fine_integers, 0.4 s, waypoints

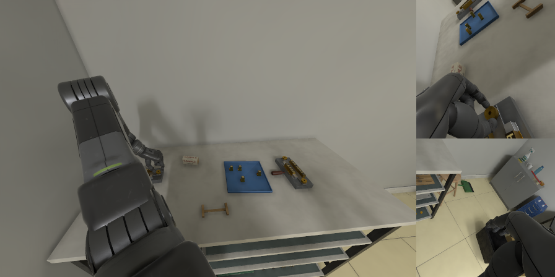R 319 -387 312, 1 0 -100, 100 0 1, 96, tips 15 -12 123, 21 106 124, 4 106 125, -13 107 122, -28 104 102. L 121 656 48, 0 0 -100, -90 43 -1, 10, tips 16 -30 124, 15 -65 126, 6 -45 63, -10 -43 56, -22 -42 51. Base. Head 56 32. Camera 52 75 576, 47 70 -54, 82 -57 -2
31857,-38674,31207,22146,22209,46,9600,1495,-1205,12306,2111,10566,12424,395,10633,12532,-1254,10669,12162,-2815,10436,10223,12078,65563,4787,-16705,26600,-90,999,1552,-2995,12431,1510,-6452,12589,644,-4537,6284,-1048,-4280,5596,-2218,-4213,5066,0,0,0,9687,5613

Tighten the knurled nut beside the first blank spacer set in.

31823,-38731,31211,22145,22206,56,9600,1492,-1200,12307,2112,10562,12425,393,10631,12533,-1256,10666,12164,-2816,10434,10224,12118,65619,5449,-23330,21065,-35,1464,1542,-2532,12402,1519,-6757,12555,642,-4444,6439,-1059,-4243,5794,-2150,-4113,5212,3,0,0,9685,5613
